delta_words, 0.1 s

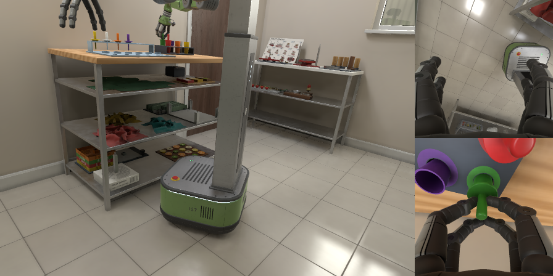R -344 -14 2072, -29 94 19, -51 2 -86, 9, tips 18 -14 145, 18 10 144, -18 6 143, -18 -6 143. L -415 -24 954, 0 100 0, 29 0 96, 126, tips 18 74 147, 18 -74 147, -18 -74 147, -18 74 147. Base. Camera 962, 2 34 94, 100 -7 0

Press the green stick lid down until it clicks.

R left 1 tipnear 1 open 3t500498500i500502500m500500500r500500500 L left 1 up 1 away 2 tipaway 0 B500500500
